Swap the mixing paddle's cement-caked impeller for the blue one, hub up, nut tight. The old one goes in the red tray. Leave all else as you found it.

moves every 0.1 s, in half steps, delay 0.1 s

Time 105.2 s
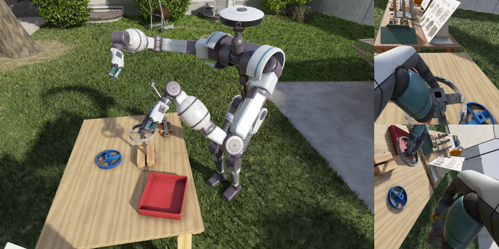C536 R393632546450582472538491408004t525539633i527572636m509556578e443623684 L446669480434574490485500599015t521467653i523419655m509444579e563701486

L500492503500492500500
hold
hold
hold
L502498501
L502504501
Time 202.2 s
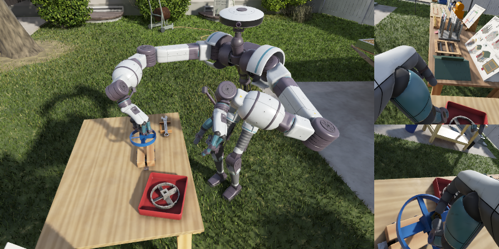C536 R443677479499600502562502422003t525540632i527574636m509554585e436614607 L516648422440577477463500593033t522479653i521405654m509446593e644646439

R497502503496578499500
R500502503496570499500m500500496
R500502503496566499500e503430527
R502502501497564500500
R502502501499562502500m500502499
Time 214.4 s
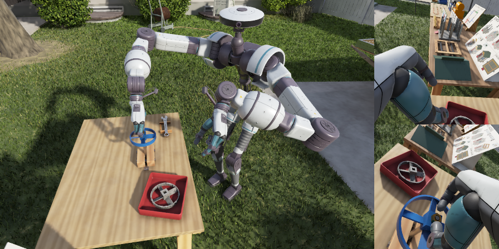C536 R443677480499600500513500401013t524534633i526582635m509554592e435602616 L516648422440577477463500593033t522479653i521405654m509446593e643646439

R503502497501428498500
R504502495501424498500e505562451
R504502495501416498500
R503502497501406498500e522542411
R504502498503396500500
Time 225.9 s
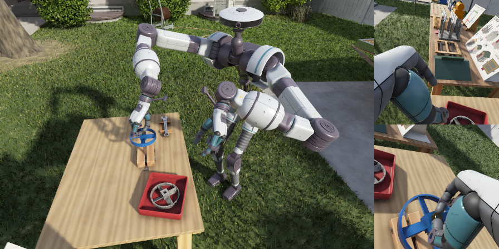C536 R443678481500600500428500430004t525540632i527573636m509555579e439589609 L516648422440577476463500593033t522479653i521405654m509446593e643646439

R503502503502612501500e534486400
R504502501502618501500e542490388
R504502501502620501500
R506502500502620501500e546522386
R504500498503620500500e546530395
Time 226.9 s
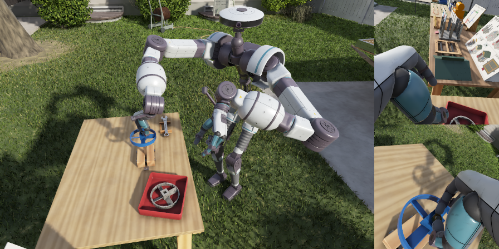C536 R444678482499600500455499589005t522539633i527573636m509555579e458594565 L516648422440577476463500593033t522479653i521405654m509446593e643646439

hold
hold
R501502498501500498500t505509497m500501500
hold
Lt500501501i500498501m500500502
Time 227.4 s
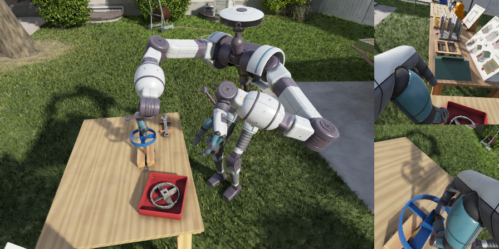C536 R444678482498600500462499593005t522539633i527573636m509556579e460595564 L516648422440577477463500593033t522479653i521405654m509446593e643646439

Lt499509502i502488502m499498516
Lt499521502i505481502m498481543
Lt500526500i506472499m497444557
Lt501525497i506480498m498430543
Li504486497m499444518
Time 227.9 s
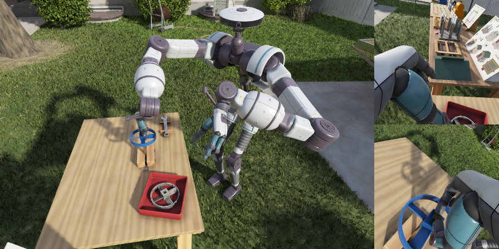C536 R444678482498600500462499592005t522539633i527573636m509556579e460595564 L516648422440577477463500593108t522509653i528375655m506387655e643646439

Lm500473501
Lt500503499m500490499
Rt505509497i501492496 Lt500501500i501500500m500499500
Rt502504499i500496498 L495504509500504500500t500497501i500505501m500505500
R501502498500502497500t500499500i501500500 L489508525500510497500t500493501i500508501m500509500
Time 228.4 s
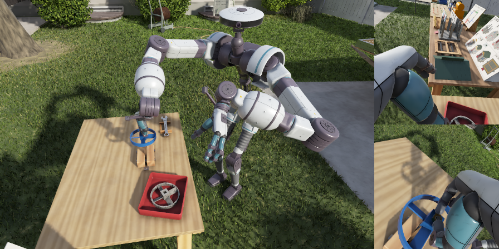C536 R444678482498600500462499592005t522539633i527573636m509556579e460595564 L516648423440577477464500593119t522513652i530373654m506373655e643646439

Ri500501500 L480514551502518494500t500490501i500510500m500511500
L470520574504524490500t500489500i500510500m500511500e476506497
R500490500t500498500i500501500 L463524592502530489500t499489500i500510500m500511500
R500470500t500498500i500502500 L460524598502534489500t499489500i500510500m500511500
R486448507497500503500t500494500i499506500m500500501 L460526601503536487500t500489500i500511500m500511500
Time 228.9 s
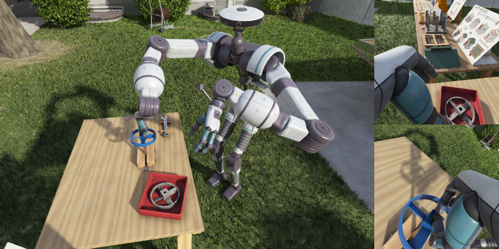C536 R444676481499600500463499593008t522537633i527575636m509556579e460594564 L509653441443582490484501599086t521497653i530389655m506390654e637649439

R466430515495498509500t501492500i498510499m500499506e492452530 L459524602503536487500t500489500i500511500m500511500e447516497
R437426527491500513500t502490500i498512499m500498509e483444547 L458522604501534487500t500489500i500511500m500511500e439514497
R418438537488500516500t501490502i498512499m500498509e476450558 L456520605501534487500t500490500i500511500m500511500e435516499
R402446542486500519500t501492505i499510502m500500507e471458567 L456518605499536486500t500490500i500511500m500511500e429518502
R400450543484500521500t500496503i499506502m500500505e472462569 L455516604499536486500t500491500i500511500m500511500e422516504
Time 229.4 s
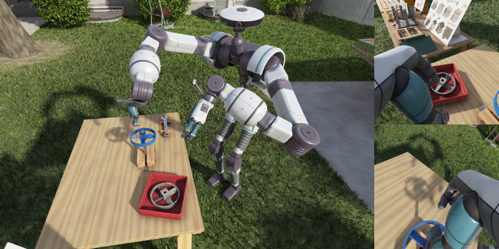C536 R426658489486599491462503592030t523523636i525592636m509554590e455582576 L498659470454588508517501598050t521479653i530408655m506409655e621654438

R402448542484500521500t501499500m500500504e475466568 L456514605498536487500t500491500i500511500m500511500e418514506
R404448541484500521500e476468567 L456510605498534487500t500490500i500506500m500505500e411510508
R402448542484500521500e480470565 L458506606496534489500t500498500i500501500m500501500e407508512
R402450542486500522500 L457502608496534489500t501495499i500505499m500503499e403504514
R402450542486500522500 L457506608495536488500t500499500i500502500m500502500e402502518
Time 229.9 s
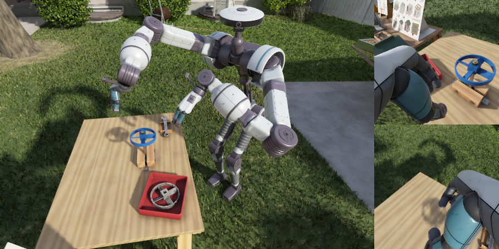C536 R400645498469593479461508592030t524523635i524593637m509554593e450575592 L488662497467593516545500589032t522470653i529418654m506417654e599656441

R402450542486500522500 L455510607495536488500t500496500e402502524
R402450542484500521500 L456518605494536489500t499500500i501500500e408504526
R408452539484500521500 L458528604492538491500t500492498i500506498m500503499e414506532
R423462534487500518500 L460540601491538489500t500499500i501500500m500501500e421512532
R444468525491500513500 L461546596492538491500t500498500i500501500m500501500e427512535
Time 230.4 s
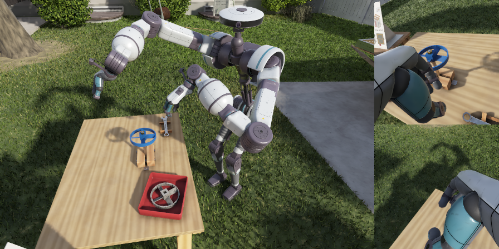C536 R379634507456584469459512591030t524523635i524593637m509554593e447571606 L479667521481597517569501572024t521465652i530421654m506420654e576657448

R467484514495500509500 L463556592491536492500t501495499i500503499m500501499e434516536
L465566589491536492500t500500501i500498500m500499500e444520537
L466572585490534494500e449522538
L469576582491534495500e454524537
L472580579491534495500e457526537
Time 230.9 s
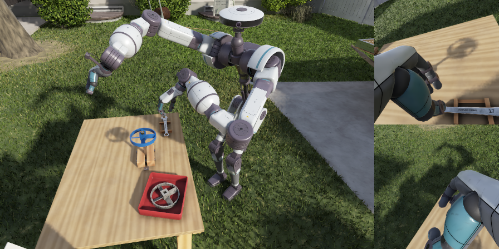C536 R375632508453582467459513590030t524523635i524593637m509554593e446571608 L470684543493599512588500548027t521466653i530418654m506419654e560661457

L471582576490534496500e460524537
L475586563490534496500
L482594545489534498500
L489584525491528498500
L496566510494522500500e511516502
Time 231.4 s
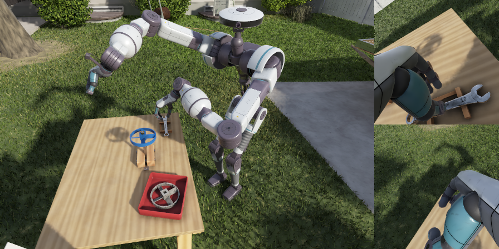C536 R375632509453582467459513590030t524523635i524593637m509554593e446571608 L465705557500600503598500521027t521466654i530418654m506418654e554668465

L500538500497512500500e511504496
L501516498
hold
hold
hold
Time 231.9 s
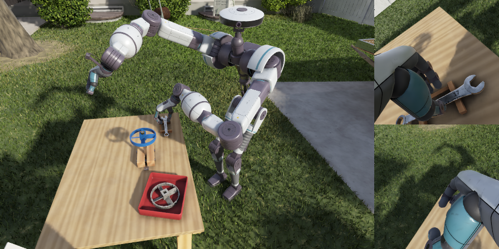C536 R375632509453582467459513590030t524523635i524593637m509554593e446571608 L465710557500600502599500516027t521466654i530418654m506418654e555668464

hold
hold
R500498500 L498500499
R499498502 L497500500
hold
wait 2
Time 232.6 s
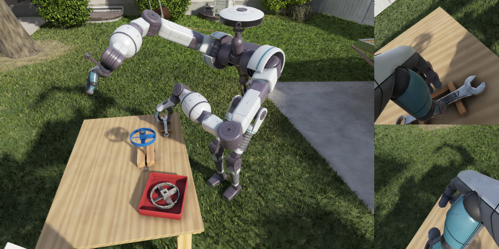C536 R375632509453582467459513590030t524523635i524593637m509554593e446570608 L465710557500600502599500516027t521466654i530418654m506418654e555668464

L504514495
L505528491497502500500
L505538491
L502532494
L501522498
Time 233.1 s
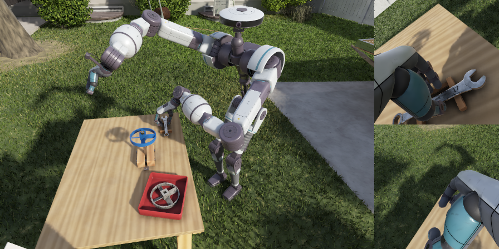C536 R375632509453582467459513590030t524523635i524593637m509554593e446571608 L465716555500600501599500515027t521466654i530418654m506418654e557671464

hold
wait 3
Lt500497499m500501500
Lt500494499i500503500m500504500
hold
Lt500496500i500503500m500505500
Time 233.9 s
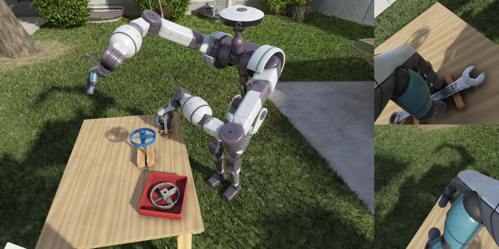C536 R375632509453582467459513590030t524523635i524593637m509554593e446571608 L465717555500600501599500515020t521462653i530420654m506421654e558672464

Lt500497500i500503500m500505500
Lt500502500i500503500m500499500
Li500503500m500499500
Li500504500
Lt500496500i500501500m500502500
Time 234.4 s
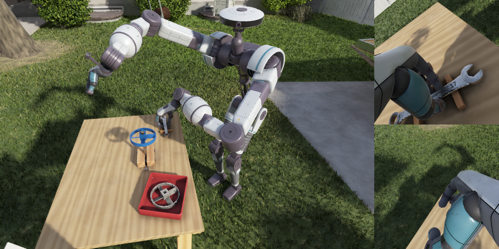C536 R375632509453582467459513590030t524523635i524593637m509554593e446571608 L465717555500600501599500515019t521463653i530424654m506422655e558672464

Lt501488497i499505498m500505498
Lt502480494i499509496m500507497
Lt502480494i499512496
Lm500507498
hold
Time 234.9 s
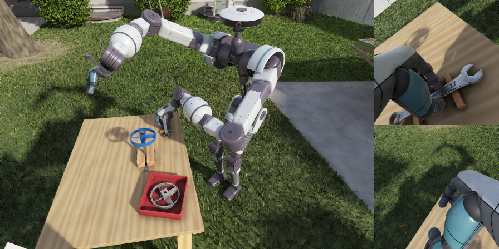C536 R375632509453582467459513590030t524523635i524593637m509554593e446570608 L465717555500600501599500515014t521459653i529424654m505425654e558672464

hold
hold
L500482500
L500460500e487474494
L500426497500496500500e478460492
L501404493500492500500e475452492
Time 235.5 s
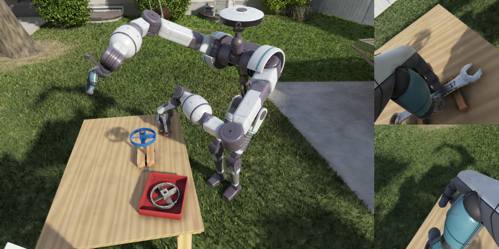C536 R375632509453582467459513590030t524523635i524593637m509554593e446571608 L465707555499600501599500517014t521459653i529424654m505425654e556668463

R502500501 L501388487500488500500e473450495
L500384482498484499500e470446495
L501386477498480499500e470444495
L501388472498478499500e473442495
L503394457500478500500e486444488
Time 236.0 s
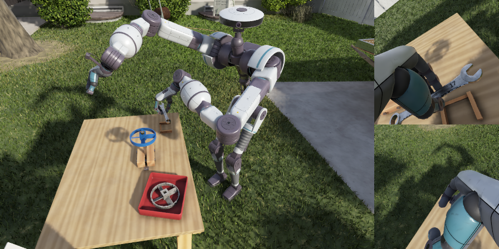C536 R375632509453582467459513590030t524523635i524593637m509554593e446571608 L466682550499600501595501530014t521459653i529424654m505425654e550655462

L504406437500476500500e504448480
L509432413498476499500t500482494e529460467
L511454396497476500500e547472458
L512478386498478499500e562484456
L510490384500478500500e568492456
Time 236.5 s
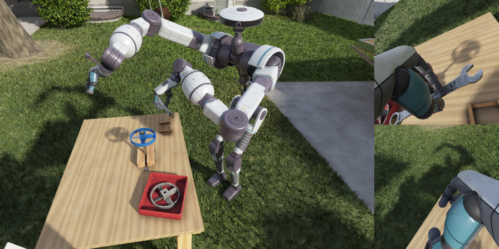C536 R375632509453582467459513590030t524523635i524593637m509554593e446571608 L468667526499600500587501550014t521459653i529424654m505424655e558646453

L510496384500480500500e571492458
L512500386499480502500e571494461
L510496384499480502500e570492465
L513494384497480500500e567490471
L513498384498480499500e565492474
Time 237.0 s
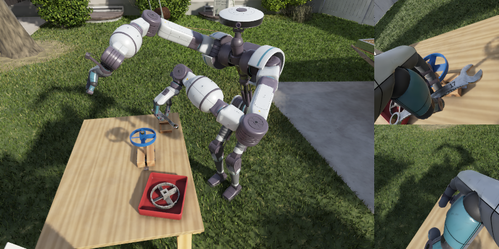C536 R375632509453582467459513590030t524523635i524593637m509554593e446571608 L471666500499600500578501563014t521459653i529424654m505424655e575645444

L512496386499480502500e561490476
L512498386499480502500e558490479
L510500387499480502500e553492482
L499508401497478500500e532496491
L487522423498478499500e510506498
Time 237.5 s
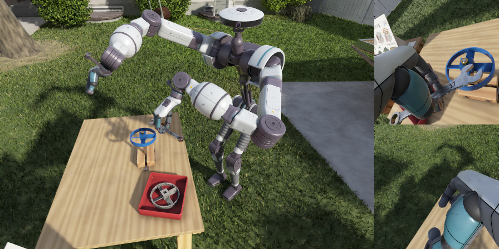C536 R375632509453582467459513590030t524523635i524593637m509554593e446571608 L473666472498600499565502576014t521459653i529424654m505424655e589643439

L475528462498484499500e486510507
L471528491499490502500e478512510
L479520509
hold
L502498501
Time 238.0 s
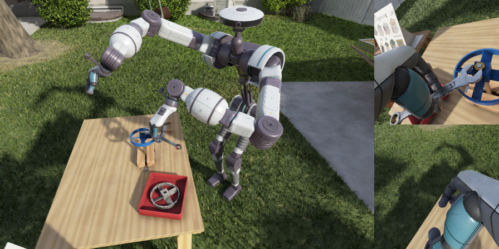C536 R374632509453582467459513590030t524523635i524593637m509554593e446570608 L468672468498600499559502581014t521459653i529424654m505424655e586645441

hold
hold
L499506502498496499500
L499514502497492497500
L493514505495492496500
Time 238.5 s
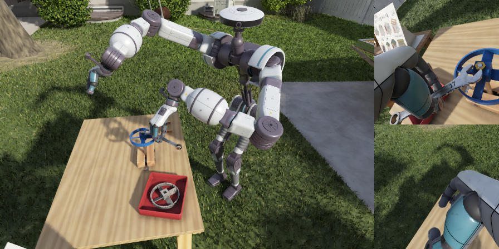C536 R375632509453582467459513590030t524523635i524593637m509554593e446570608 L468673467499600497556503583014t521459653i529424654m505424655e585646441

L488508505497494497500
L481502507
L479502506
L481500507
L480498504499502502500
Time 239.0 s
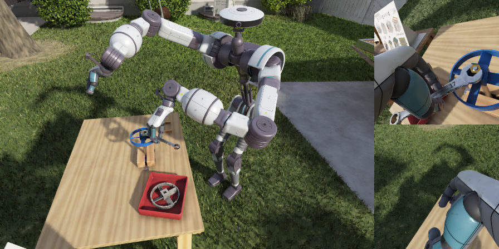C536 R375632509453582467459513590030t524523635i524593637m509554593e446570608 L464674469500600496555503584014t521459653i529424654m505424655e580646443

L482498493499514502500
L483498483500530500500
L483498477500538500500i501512496m501508496e532488485
L481498476502540501500e533488486
L479500479502538501500e528492490
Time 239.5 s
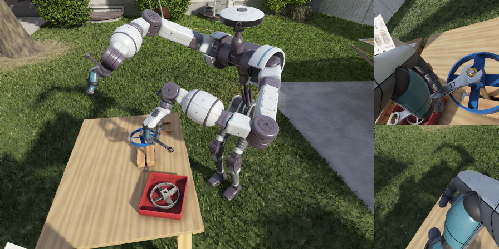C536 R375632509453582467459513590030t524523635i524593637m509554593e446571608 L460674465500600496572503569014t521459653i530425654m506425654e584644441

L477498480502538501500
L476500482500540503500
L475500483500540503500
L473500485502540501500
L471500485502538501500i499510497m500505498
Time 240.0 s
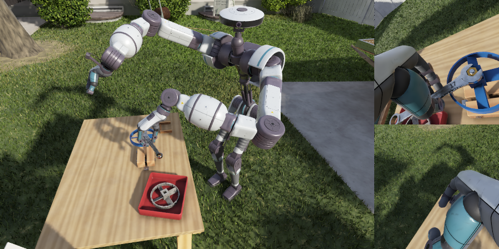C536 R375632509453582467459513590030t524523635i524593637m509554593e446570608 L455674461498600497591503541014t521460653i530425654m506426654e587644440

L469498487502538501500
L469498489500538503500e492492501
L468498491500540503500
L468500494502538501500
L476500495502524501500
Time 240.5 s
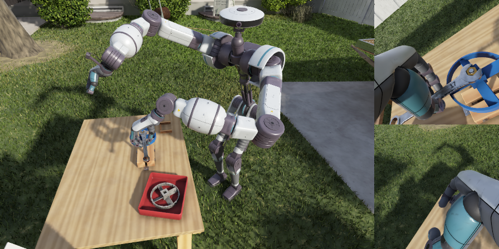C536 R375632509453582467459513590030t524523635i524593637m509554593e446570608 L448674459497600498600503509014t522461653i530426654m505427653e585643440

hold
L493498499499502502500
Lm501502499
hold
L496500499500496500500
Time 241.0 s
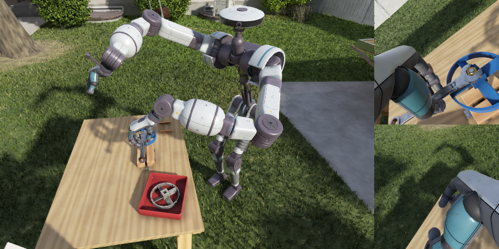C536 R375632509453582467459513590030t524523635i524593637m509554593e446570608 L447674458497600498600503505014t522462653i530427654m506427653e585643440

L502500501500490500500m500502499
L504500501500486500500t499479493
L506500502500488500500
L507500495500492500500
L510498482
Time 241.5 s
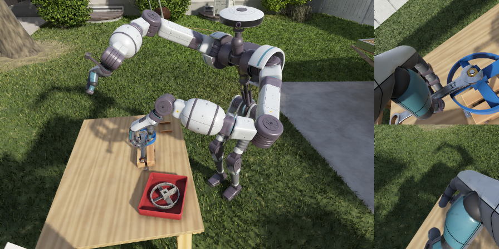C536 R375632509453582467459513590030t524523635i524593637m509554593e446570608 L448674458497600498599504513014t521460653i530425654m506425654e586643440

L512498468
L514496459
L513486461
L509462471t501481494i500511496m500506498e507476492
L507448492e501470493
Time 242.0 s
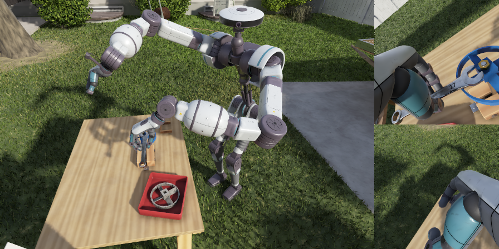C536 R375632508453582467459513590030t524523635i524593637m509554593e446570608 L451670450497600498599504514014t519459652i530425654m506424654e589641439

L507450519
L509470550
L510484574500502500500
L511496594
L513500610501502498500
